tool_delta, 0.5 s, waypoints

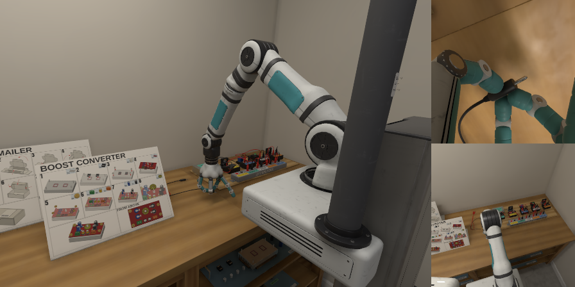R 2 526 991, 3 100 4, -61 5 -79, 10, tips 0 -14 132, 102 -33 138, 7 11 132, -8 11 132, -107 -35 134. Base. Camera 570, 1 28 96, 100 -4 0

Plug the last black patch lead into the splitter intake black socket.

R506500499500500500497t500501500i500500500m499499499r500499499l500500500 B500500500
